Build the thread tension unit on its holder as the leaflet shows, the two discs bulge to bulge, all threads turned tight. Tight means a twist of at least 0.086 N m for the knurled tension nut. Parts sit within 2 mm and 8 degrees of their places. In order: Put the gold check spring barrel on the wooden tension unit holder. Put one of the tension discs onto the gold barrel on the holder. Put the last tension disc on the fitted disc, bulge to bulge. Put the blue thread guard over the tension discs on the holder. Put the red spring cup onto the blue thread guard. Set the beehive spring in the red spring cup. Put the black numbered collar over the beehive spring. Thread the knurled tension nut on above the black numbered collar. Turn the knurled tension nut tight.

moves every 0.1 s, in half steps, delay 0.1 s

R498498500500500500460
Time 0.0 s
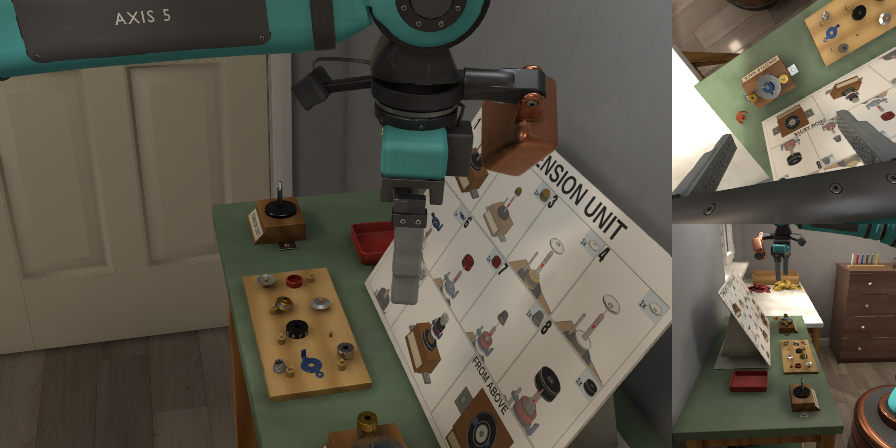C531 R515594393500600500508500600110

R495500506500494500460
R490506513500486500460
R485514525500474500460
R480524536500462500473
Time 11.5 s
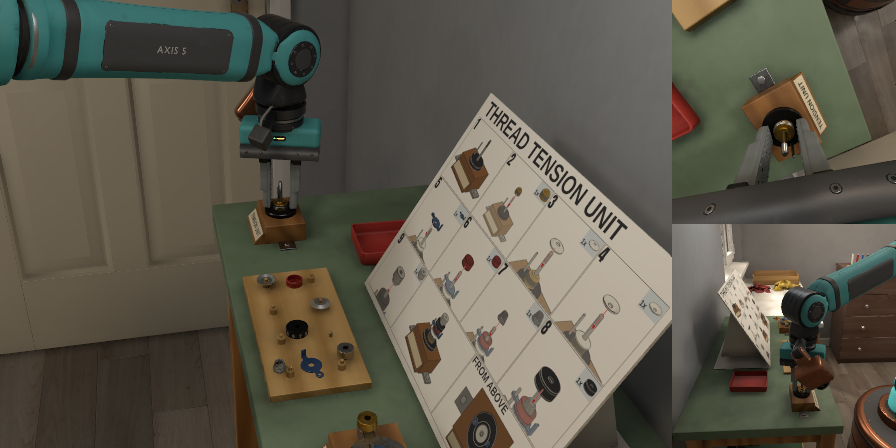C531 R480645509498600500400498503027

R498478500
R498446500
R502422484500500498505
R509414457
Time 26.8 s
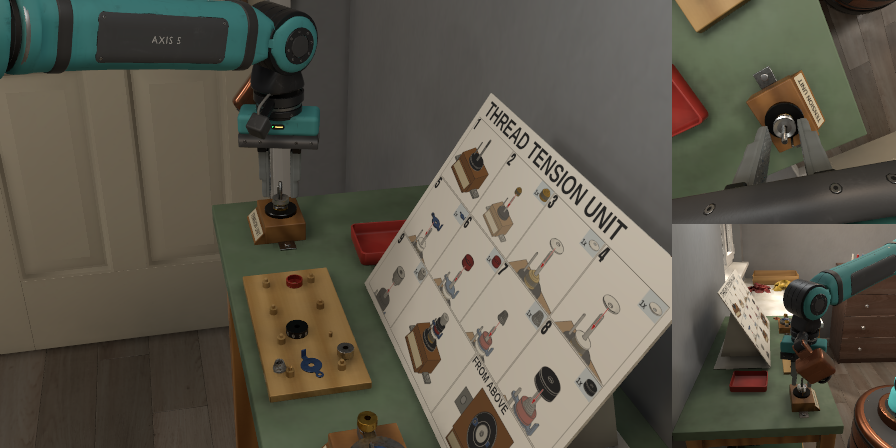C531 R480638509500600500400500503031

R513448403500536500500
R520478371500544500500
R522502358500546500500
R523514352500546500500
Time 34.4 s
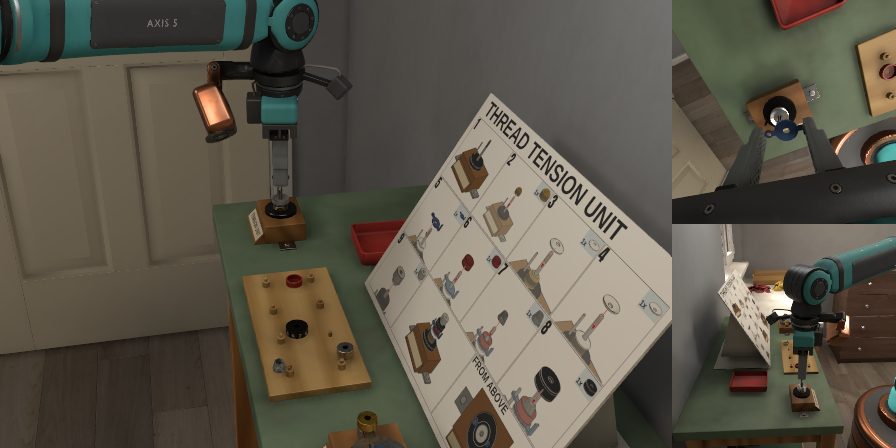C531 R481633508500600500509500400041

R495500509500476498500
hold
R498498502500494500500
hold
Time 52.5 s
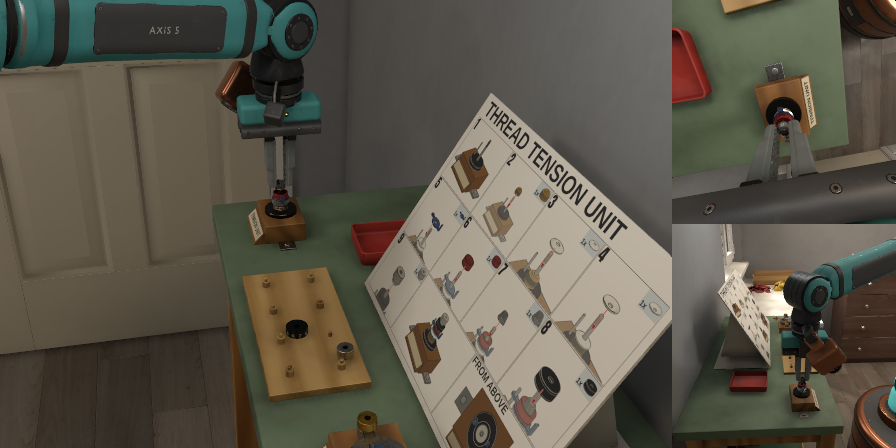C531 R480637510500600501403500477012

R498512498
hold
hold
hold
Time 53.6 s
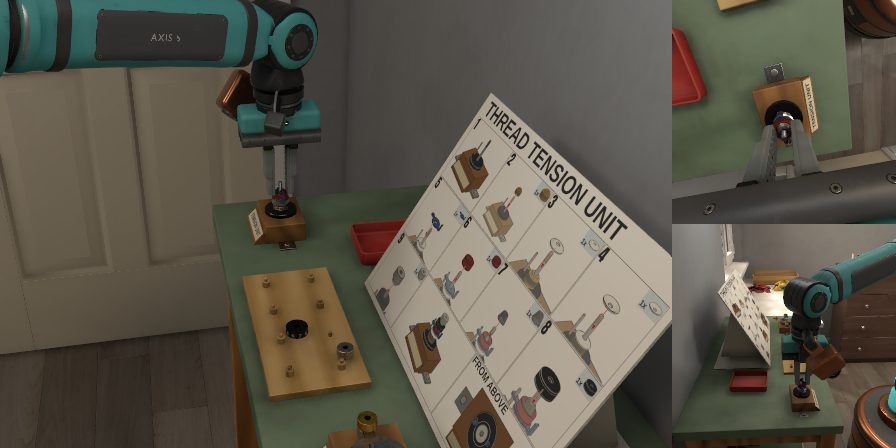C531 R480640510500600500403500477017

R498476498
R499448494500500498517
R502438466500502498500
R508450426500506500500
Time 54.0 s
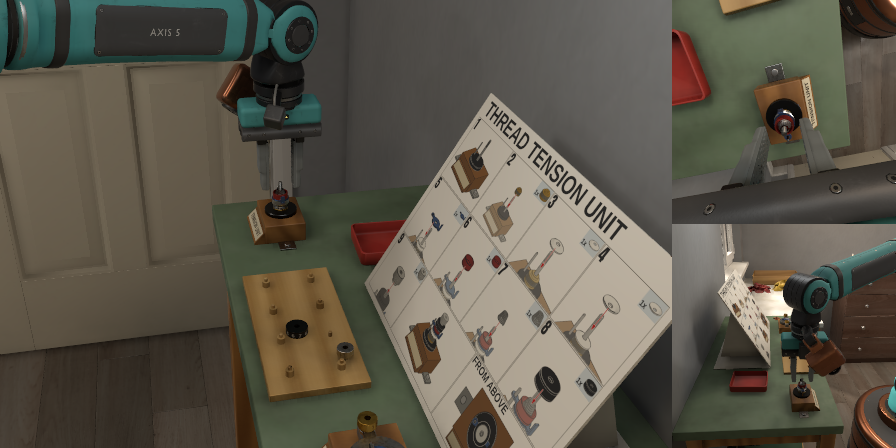C531 R480636509500600500403500478034

R512478391500508500500
R516500371500510500500
R515516363500510500500
R516522361500510500500
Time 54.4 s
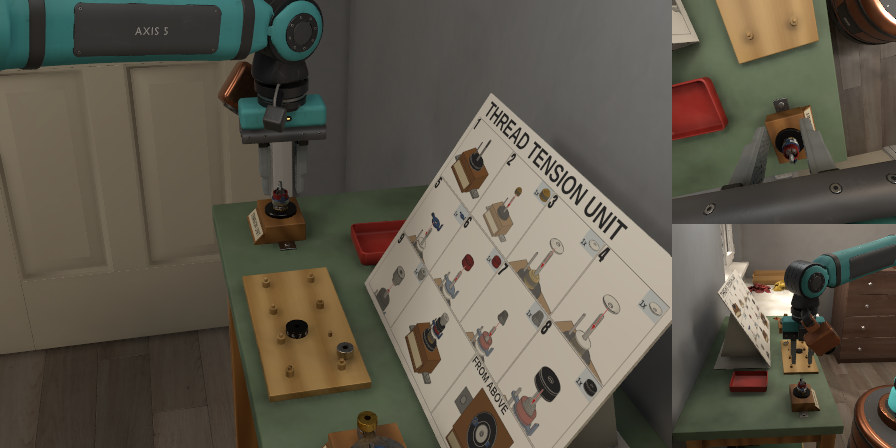C531 R483632493500600501402500482034

R516524361500508500500
R516524361498508500500
R516524361498508500500
R516524361498510500500
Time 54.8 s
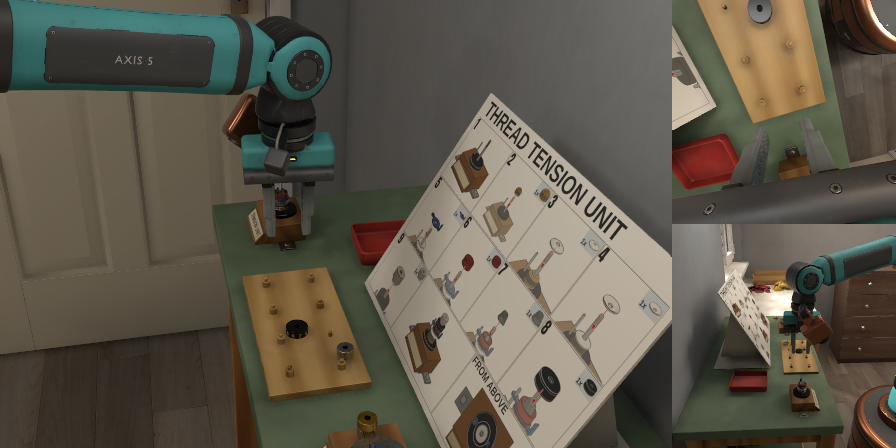C531 R485636472500600501401500486034

R515526363498510500500
R515530367498510498500
R512540393498508498500
R506546426500508498500
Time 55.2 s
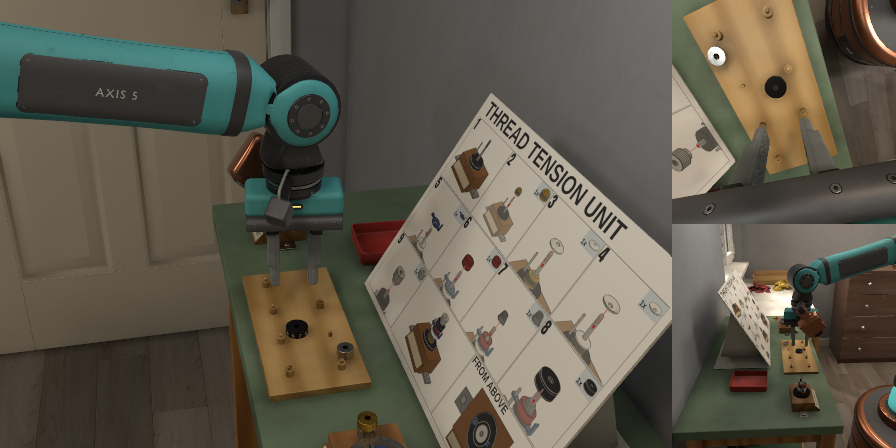C531 R488641451500600501400500492034

R502540462
hold
R499508494
hold
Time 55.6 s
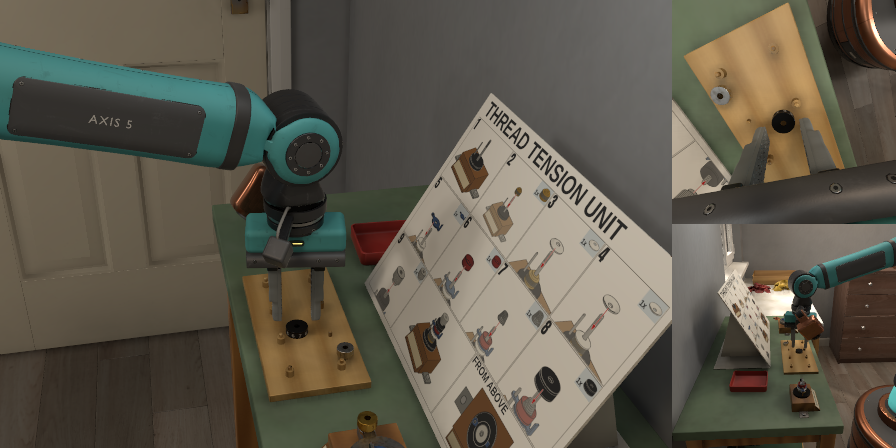C531 R489647444500600501400500494034

hold
R498510498
R498520498
R498526498
R498524498
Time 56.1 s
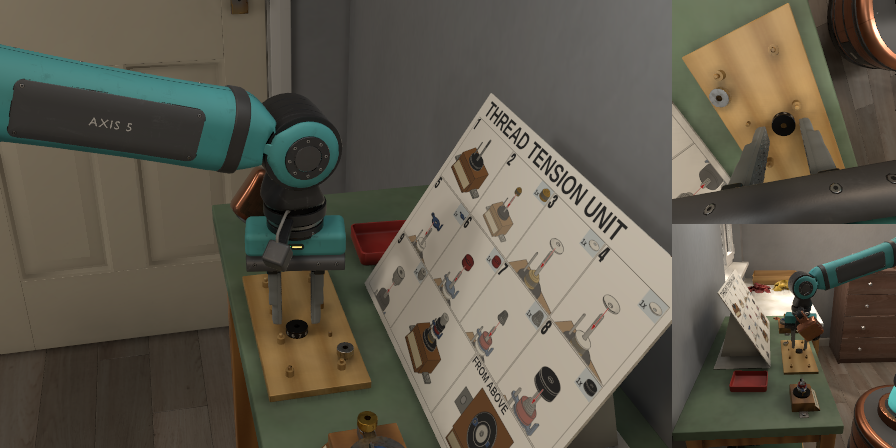C531 R489648444500600501400500495034

R498516498
hold
hold
hold
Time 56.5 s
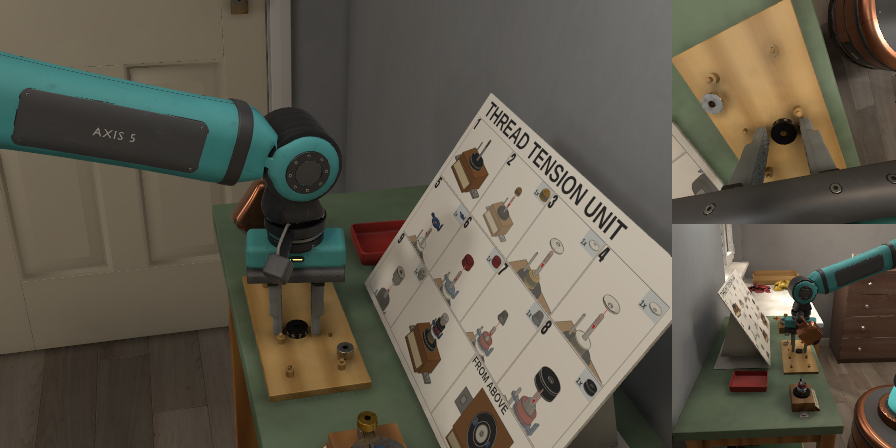C531 R489652443500600501400500495034

R498498498500500500489
hold
hold
hold
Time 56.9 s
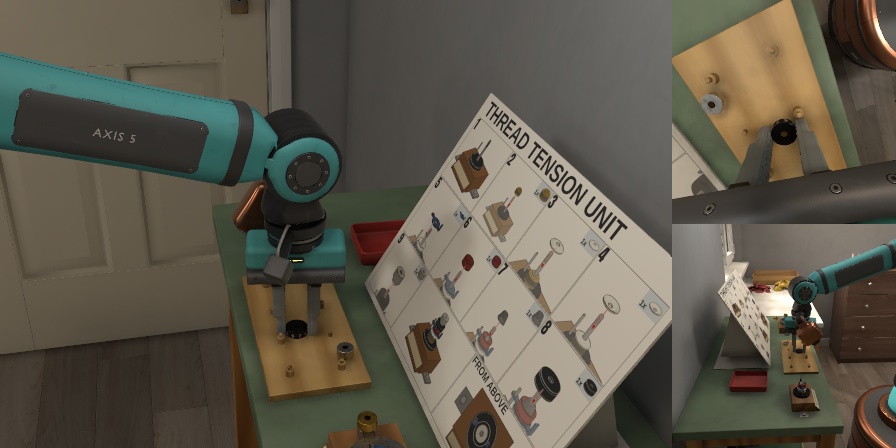C531 R489652443500600501400500495026

R498496500500500500496
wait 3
R498478498
R498458502500498500500
R495432524500496500500
R492418551500494500500
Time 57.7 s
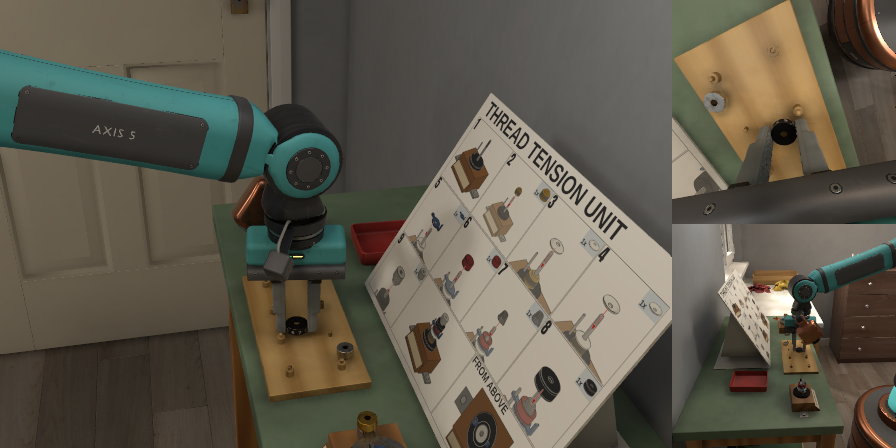C531 R489650443500600501400500494026

R488426587500492500500
R483440613500490500500
R481458631500490500500
R478466638500490500500
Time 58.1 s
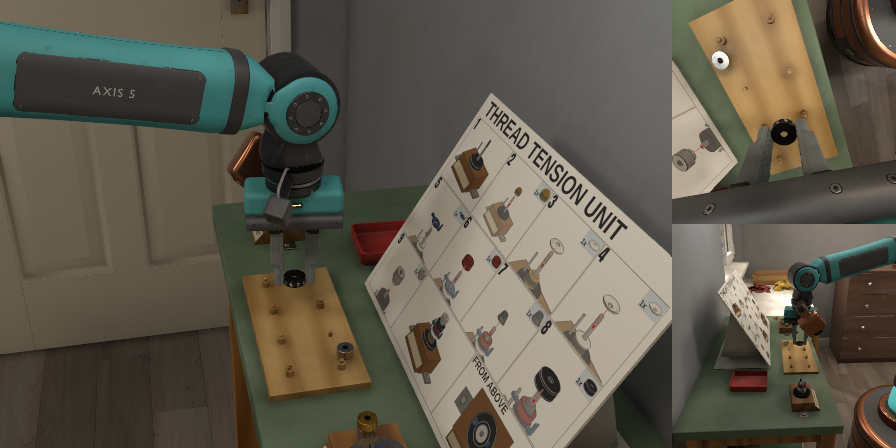C531 R488639454500600500400500491026

R478472642502492500500
R478474642502492500500
R480474645502490500500
R478476642502490500500
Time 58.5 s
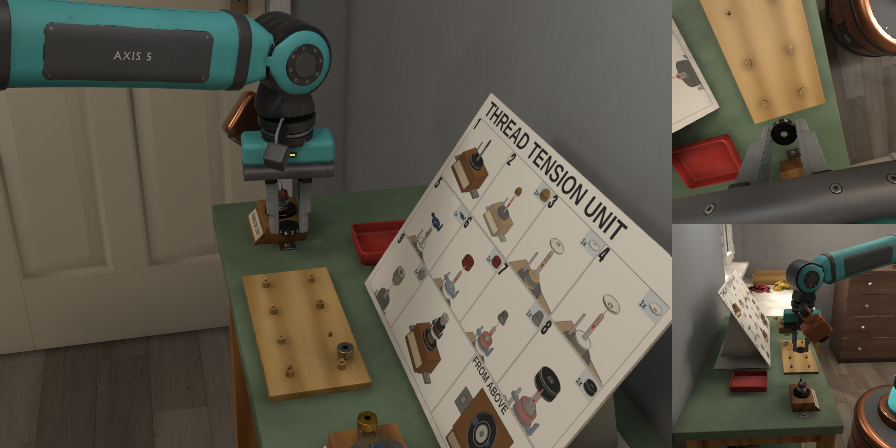C531 R485634477500600500401500486026

R478484638502490500500
R479494631502490500500
R484502609502492500500
R487508581502494500500
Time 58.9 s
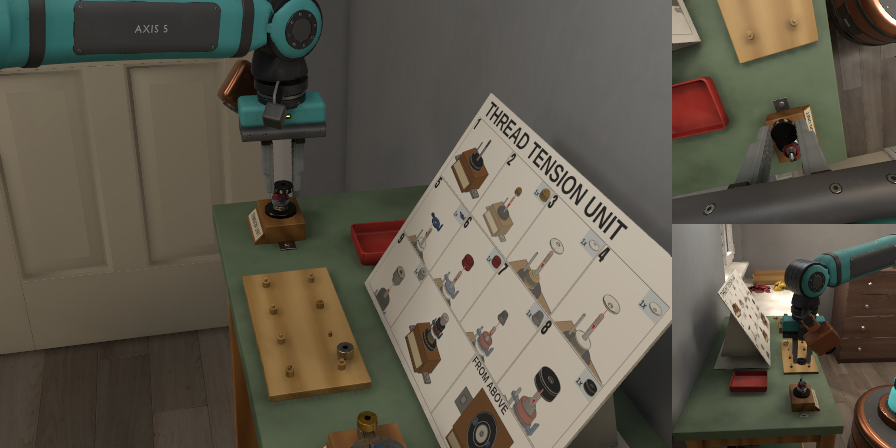C531 R482631499500600500402500480026

R491506547
hold
R497500508
hold
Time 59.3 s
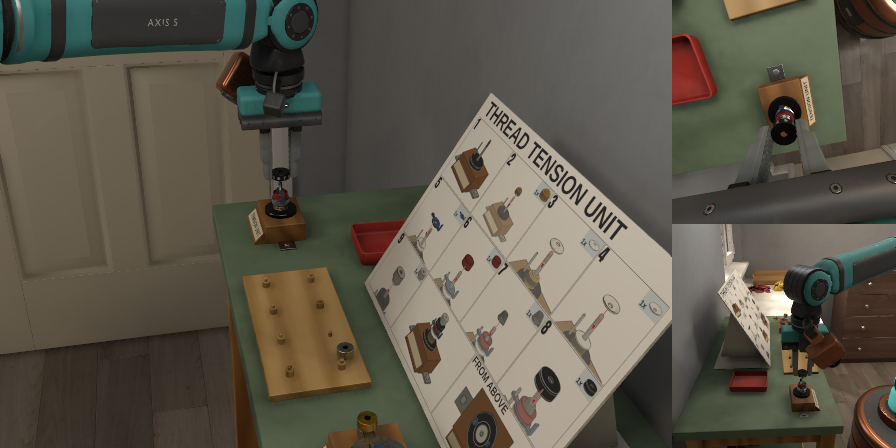C531 R480633509500600500402500478026

R498498500
hold
hold
R498500498
R498506498
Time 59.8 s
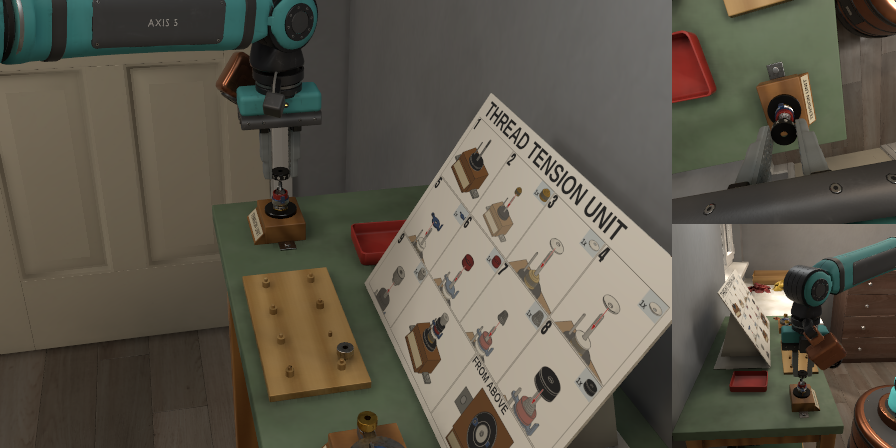C531 R480633510500600501402500478026

R498508498
R498510498
R498510498
R498512498
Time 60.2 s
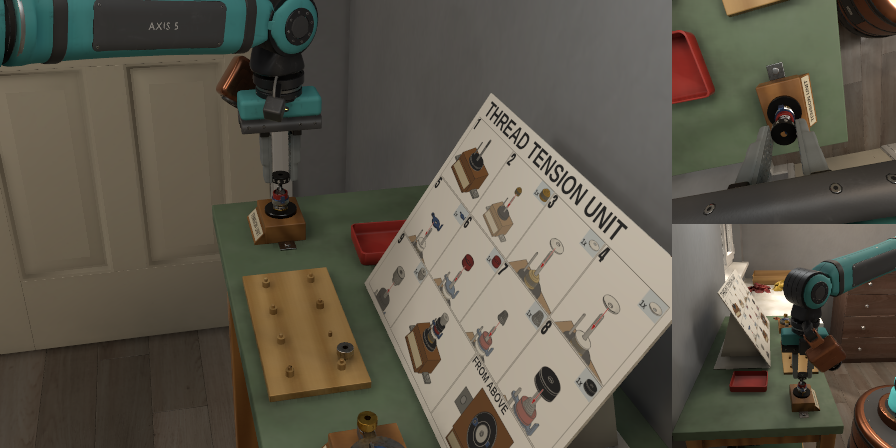C531 R480635510500600501402500478026

R496518498
R496522498
R496520498
R498514498
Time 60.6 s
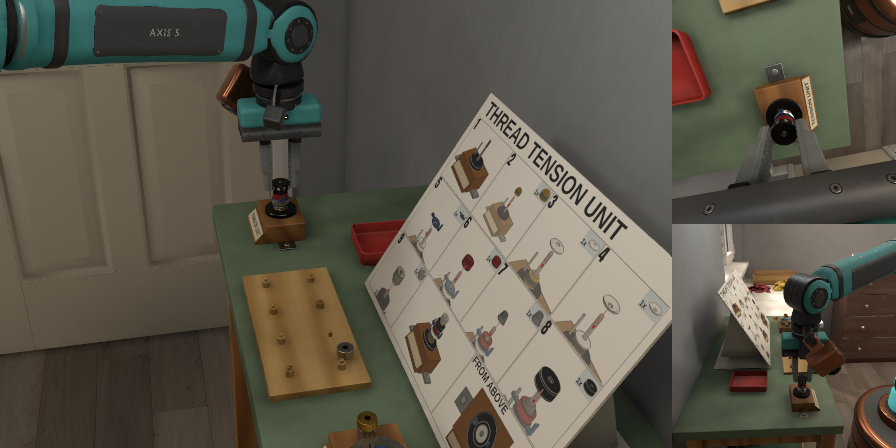C531 R480638509500600501402500478026

hold
hold
hold
hold
R498498500500500500510
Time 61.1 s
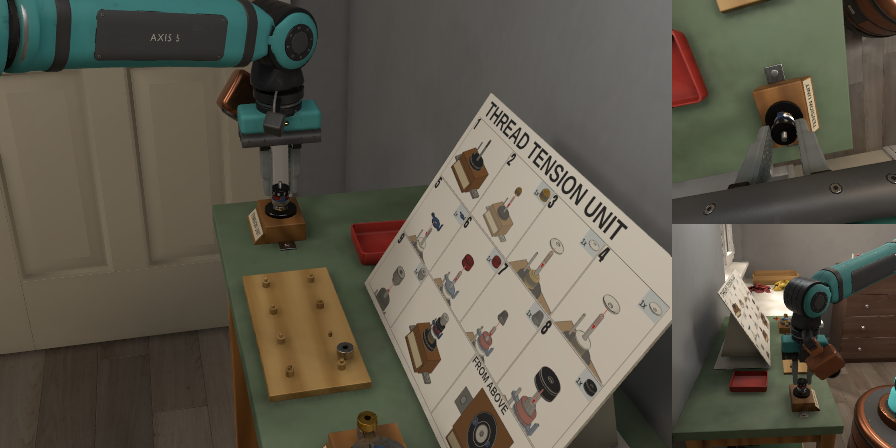C531 R480639509500600501402500478026

R498498500500500500506
hold
hold
R498480496
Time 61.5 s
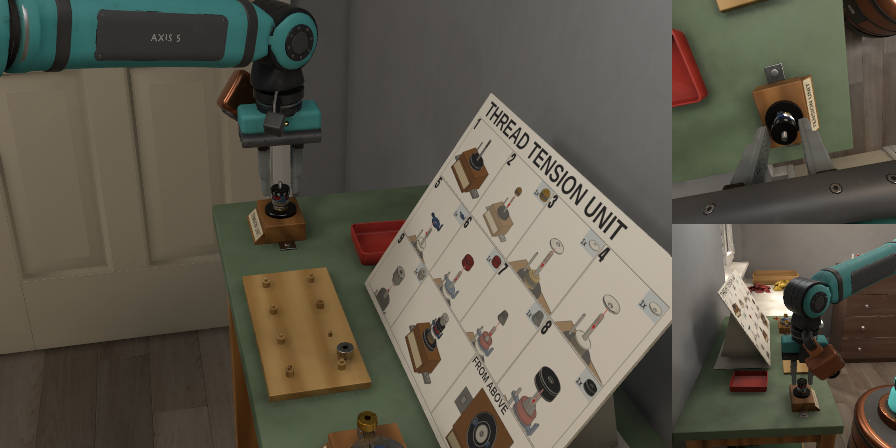C531 R480640510500600501402500478032

R499452494
R505438470500500500495
R518446434
R530470397
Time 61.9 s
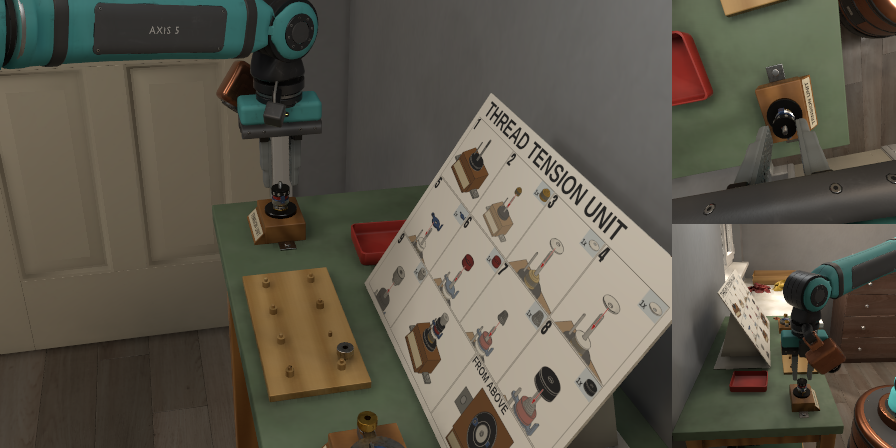C531 R481635509500600501403500478027

R536494373
R539510364
R538518361
R540520362
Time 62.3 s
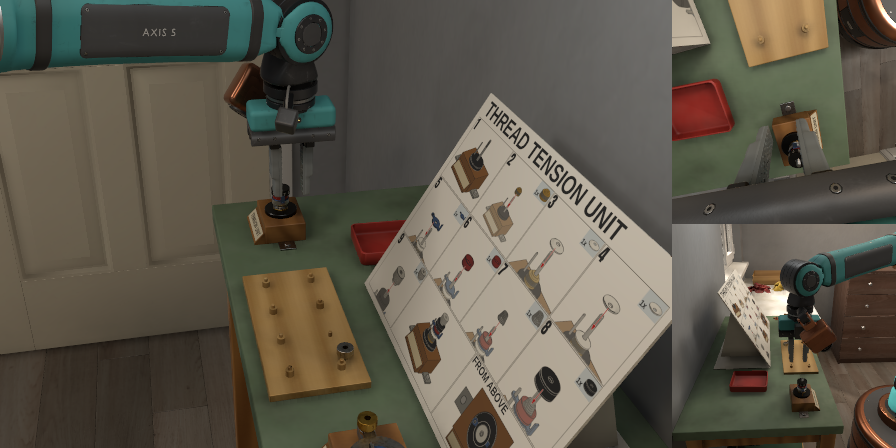C531 R486632491500600501403500478027

R540520362
R538520359
R540520360
R540520360
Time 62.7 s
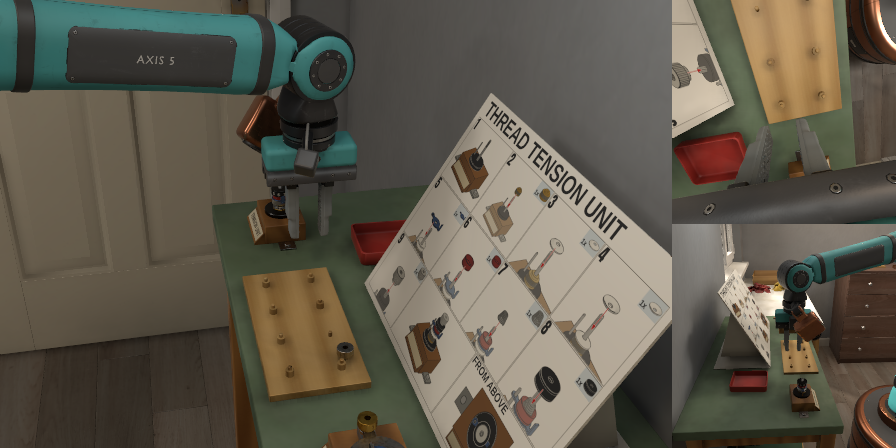C531 R492635470500600501403500478027

R540520362
R538522361
R537526365
R533534385
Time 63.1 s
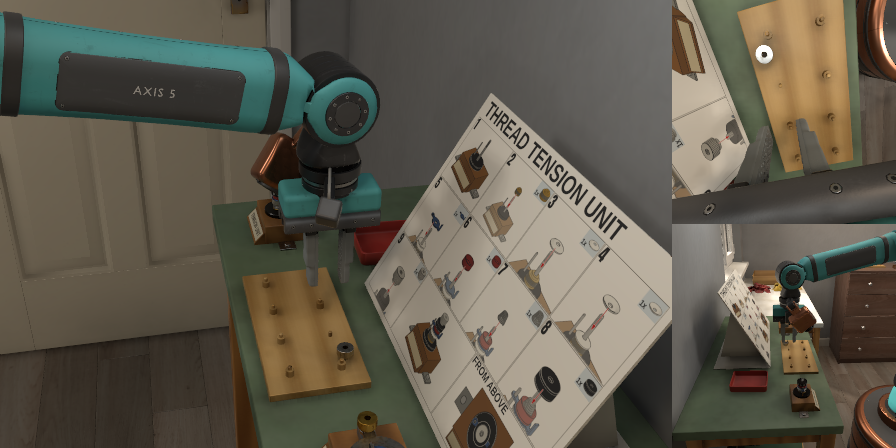C531 R499639448500600501403500478027

R523544418
R511542453
R504528478
hold
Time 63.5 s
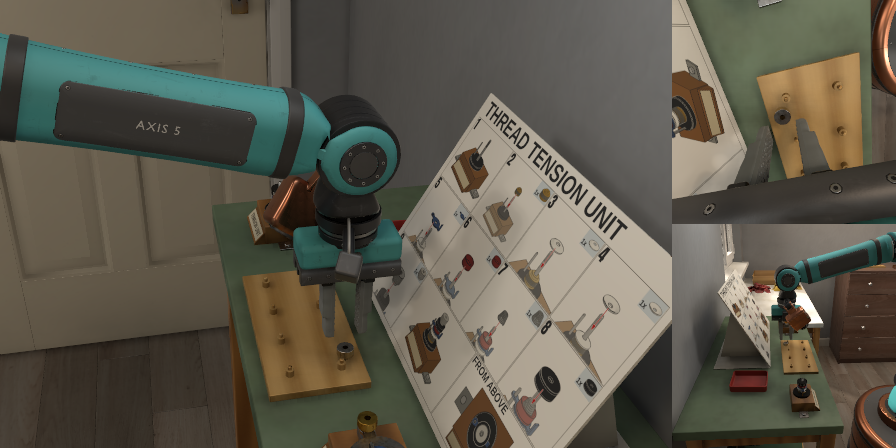C531 R504645433500600501402500478027

hold
hold
hold
R498510500
R498520500500498500500
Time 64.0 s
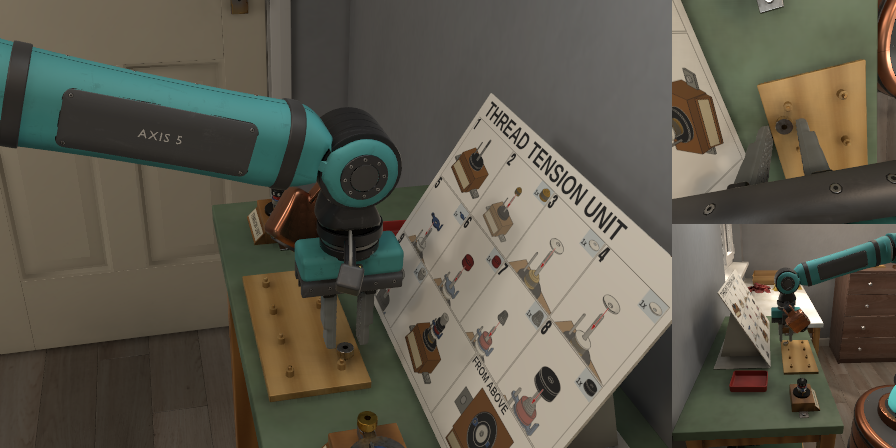C531 R504647432500600501402500478027

R498526500
R498524500
R498516500
hold
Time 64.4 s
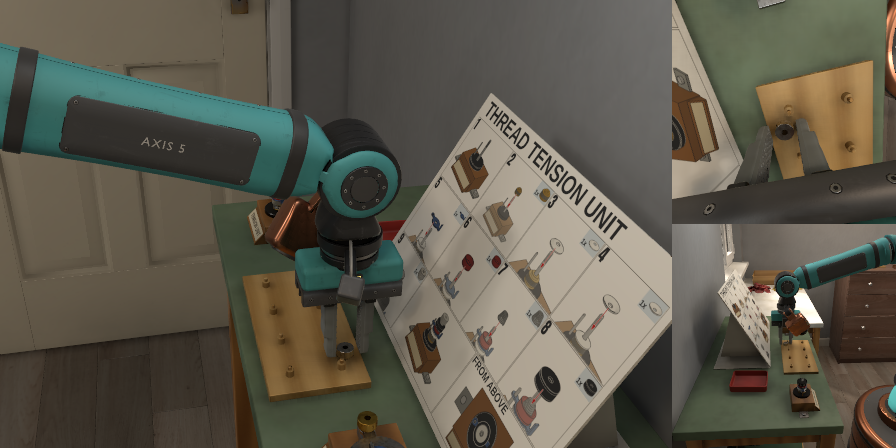C531 R504651433500600500403500477027

hold
hold
R498498498500500498489
hold
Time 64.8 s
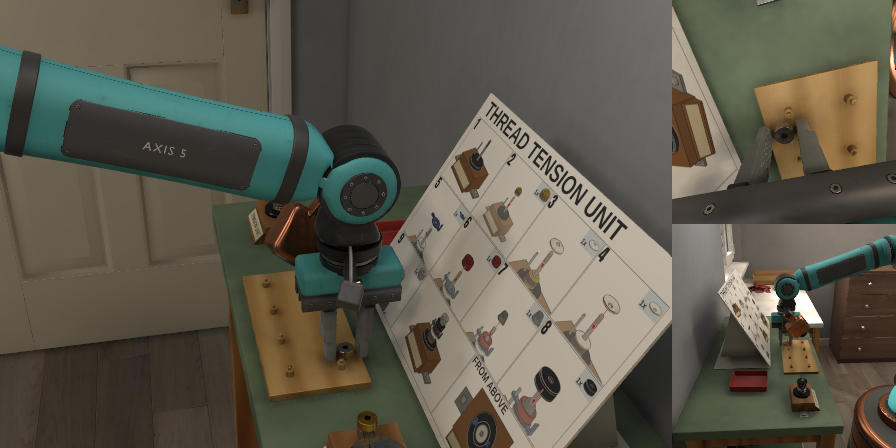C531 R504652433500600500403500477027

hold
R498496500500500500495
hold
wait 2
R498478500
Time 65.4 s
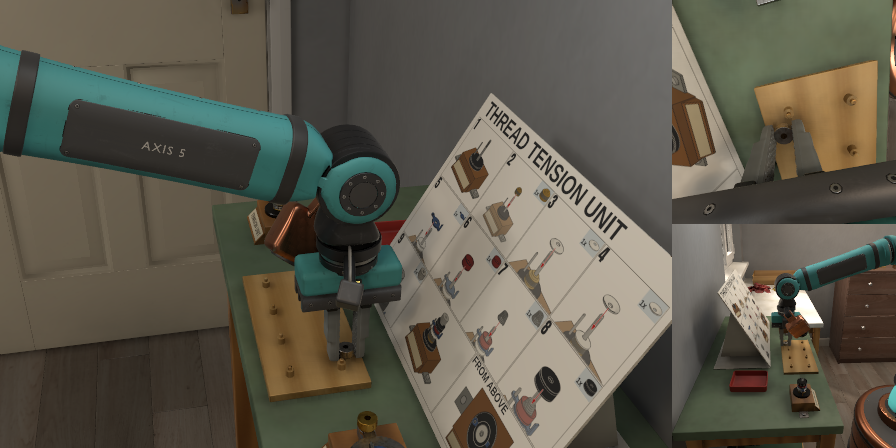C531 R504652433500600500403500477019

R496456504
R489430525
R480418552
R472428587
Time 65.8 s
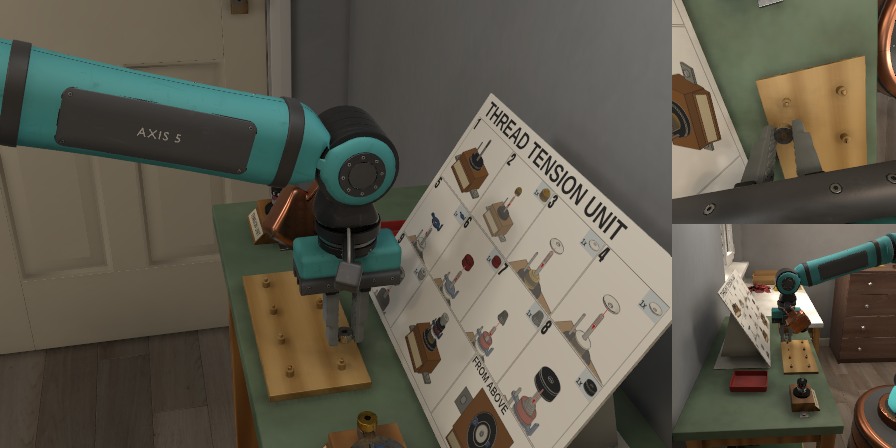C531 R503646434500600500403500477019

R463446615
R459464632
R456472638
R456476640
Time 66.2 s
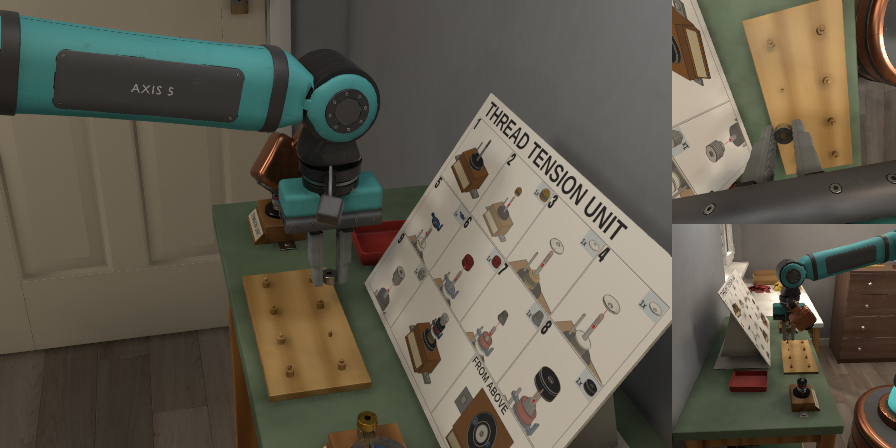C531 R498637452500600500403500477019

R454476642
R454478642
R454476642
R454478642
